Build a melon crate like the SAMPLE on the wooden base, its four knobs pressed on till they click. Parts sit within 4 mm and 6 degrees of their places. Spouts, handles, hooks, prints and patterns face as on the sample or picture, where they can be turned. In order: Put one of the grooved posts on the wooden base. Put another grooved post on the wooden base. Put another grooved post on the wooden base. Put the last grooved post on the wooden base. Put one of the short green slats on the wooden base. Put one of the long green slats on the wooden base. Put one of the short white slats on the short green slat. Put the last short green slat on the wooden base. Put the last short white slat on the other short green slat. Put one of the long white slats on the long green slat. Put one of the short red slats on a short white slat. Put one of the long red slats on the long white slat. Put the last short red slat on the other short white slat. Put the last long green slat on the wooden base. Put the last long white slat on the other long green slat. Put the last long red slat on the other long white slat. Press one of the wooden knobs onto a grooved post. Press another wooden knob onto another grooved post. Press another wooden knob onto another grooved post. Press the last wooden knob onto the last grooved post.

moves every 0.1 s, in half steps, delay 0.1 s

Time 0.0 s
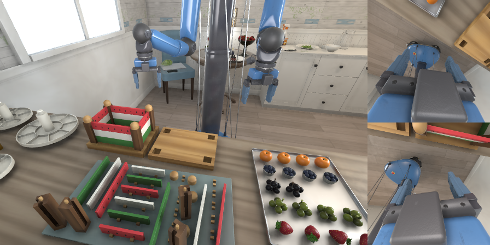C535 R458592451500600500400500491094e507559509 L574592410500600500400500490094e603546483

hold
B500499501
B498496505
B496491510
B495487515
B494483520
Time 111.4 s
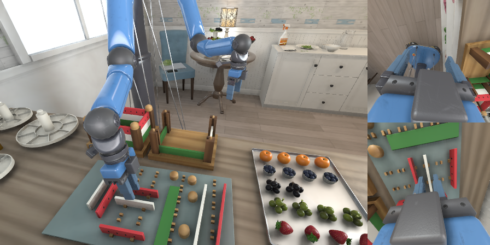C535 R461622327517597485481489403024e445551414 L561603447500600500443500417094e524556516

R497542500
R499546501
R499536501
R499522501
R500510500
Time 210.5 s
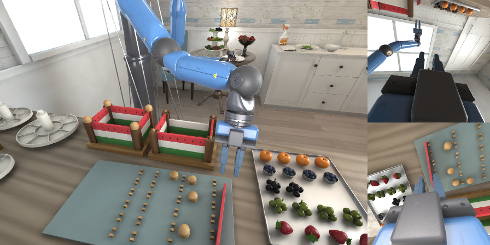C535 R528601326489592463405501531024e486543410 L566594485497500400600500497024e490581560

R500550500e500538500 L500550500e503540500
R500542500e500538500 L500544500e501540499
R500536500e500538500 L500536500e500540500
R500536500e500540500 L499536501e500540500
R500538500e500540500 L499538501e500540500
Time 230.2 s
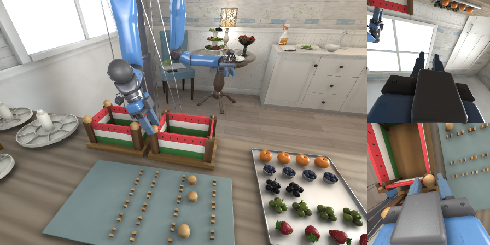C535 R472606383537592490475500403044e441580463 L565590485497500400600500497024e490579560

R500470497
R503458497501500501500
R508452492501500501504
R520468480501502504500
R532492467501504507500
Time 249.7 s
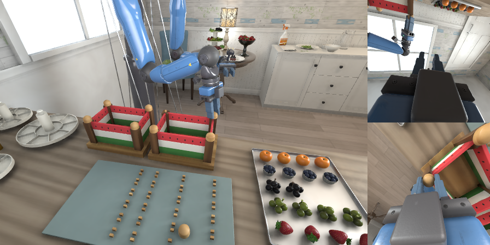C535 R531606404515598487430501429030e461576455 L566590485497500400600500497024e490579560

R500518500
R500524500
R499524499
hold
R499512499
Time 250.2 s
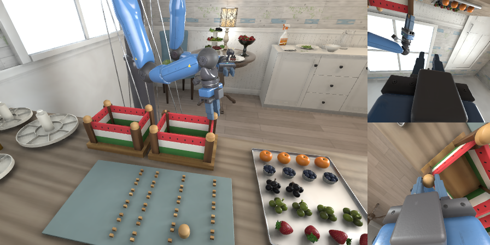C535 R531607404516598486430501428030e460576455 L565590485497500400600500497024e490579560

R500504500
hold
hold
hold
R500502500
R500500500501500501514
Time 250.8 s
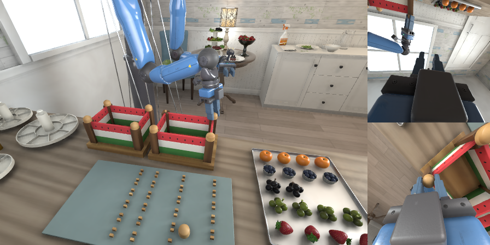C535 R531607404515598486430501429030e461576455 L565590485497500400600500497024e490579560

hold
hold
hold
hold
hold
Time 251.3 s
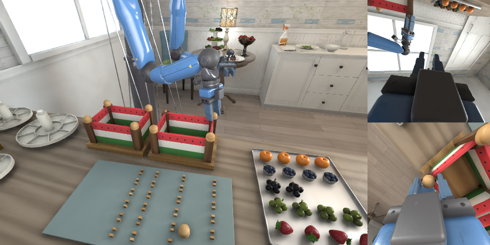C535 R531607404514598487430500429044e461576455 L566590485497500400600500497024e490579560

R500498500
R500482500
R499464499
R497452494
R494446483
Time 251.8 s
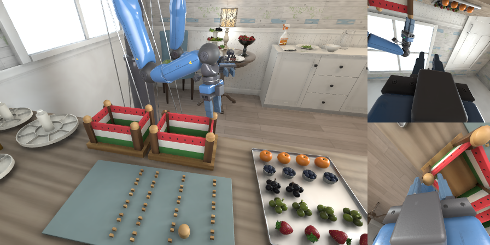C535 R531602404514598487430501429044e462576454 L566590485497500400600500497024e490579560

R486456458499502499500
R476476434497502497500
R470492414497504497500
R467502402496506496500
R467508400494506494500
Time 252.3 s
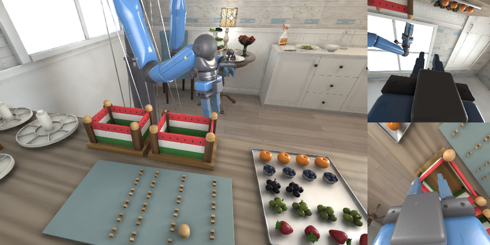C535 R526594387516597485428501430044e465573446 L566590485497500400600500497024e490579560

R466510401493506496500
R466508401493506496500
R465508400493506496500
R465508400494506497500
R467508400494506497500
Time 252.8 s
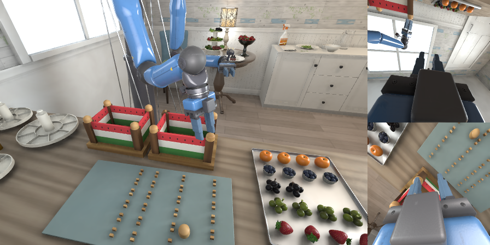C535 R516597359519596479425501434044e464570435 L566590485497500400600500497024e490579560

R467508400494506494500
R465508400494506494500
R465508400493508496500
R466508401493508496500
R467508402493506496500
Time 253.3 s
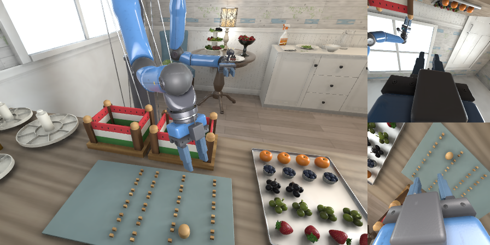C535 R507599330522594473421501439044e463562420 L565590485497500400600500497024e490579560

R467510402494504497500
R472512415496504499500
R479512434496502499500
R487514459
R493514482
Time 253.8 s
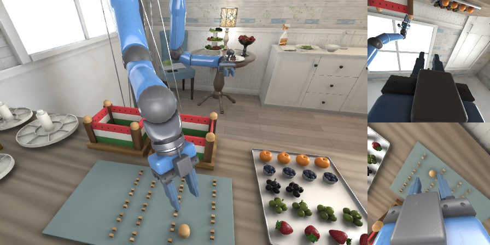C535 R499602308523592469419501441044e461548403 L565590485497500400600500497024e490579560

R499510496
hold
hold
hold
L500500500
R501508501e500508500 L500508500e503508500
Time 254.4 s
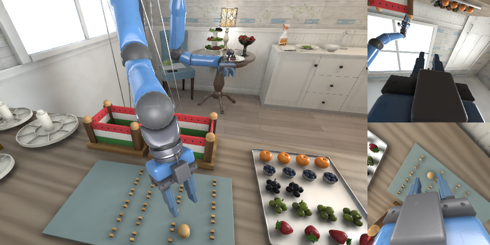C535 R499604306523592469419500442044e461545401 L566590485497500400600500497024e490579560

R501524501e500524500 L500524500e503524500
R500540500e500536500 L500538500e501538499
R500548500e501540499 L500548500e503542500
R500548500e501538499 L500548500e503540500
R500540500e500538500 L500540500e501538499
